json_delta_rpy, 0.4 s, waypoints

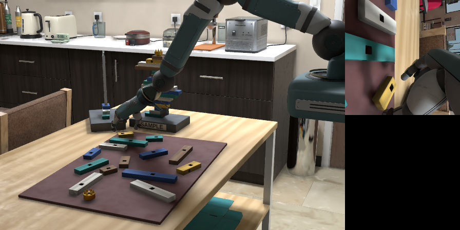R 723 72 43, 38 -40 -83, 72 69 0, 41, tips 15 8 124, 15 85 126, 6 43 74. Base. Camera -113 1377 526, 43 -86 -27, -90 -44 -1

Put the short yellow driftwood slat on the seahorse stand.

{"arm": {"position": {"x": 0.8, "y": -0.9, "z": 14.9}, "rotation": {"roll": 4.7, "pitch": 0.9, "yaw": -4.5}, "grip": 0.38, "thumb": {"thumb_x": 0.0, "thumb_y": 5.1, "thumb_z": 0.0}, "index": {"index_x": 0.0, "index_y": -4.0, "index_z": 0.0}, "middle": {"middle_x": 0.0, "middle_y": 0.1, "middle_z": -0.4}}, "base": {"forward": -0.1, "left": 0.0, "turn_left": 0.0}}
